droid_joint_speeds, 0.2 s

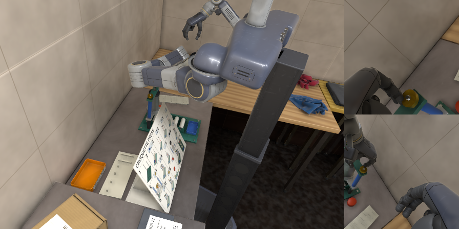R joints 82 72 -55 90 96 -97 -40, 419 -393 1242, 0 0 -100, 71 71 0, 42, tips 15 18 125, 24 76 125, 7 75 125, -10 41 66, -22 39 59. L joints -14 70 -91 73 34 -86 92, 461 -139 1044, 0 2 -100, -100 0 0, 36, tips 15 -19 124, 16 -66 124, 6 -75 125, -10 -40 66, -21 -39 59. Torso joints 756. Base. Camera -120 824 1744, 34 -70 -63, -85 -51 10

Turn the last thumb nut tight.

[0.02, -0.01, 0.00, -0.06, 0.01, -0.01, -0.07, 0.56, 0.000, 0.000, 0.000, 0.000, 0.000, 0.000, 0.000, 0.000, 0.000, 0.000, 0.000, 0.000, 0.000, 0.000, 0.000, -0.27, -0.02, 0.04, -0.08, -0.02, -0.13, 0.12, 0.53, 0.000, 0.000, 0.000, 0.014, -0.022, -0.001, 0.000, 0.000, 0.000, 0.000, 0.000, 0.000, 0.000, 0.000, 0.000, 0.000, 0.000, 0.002, 0.00]
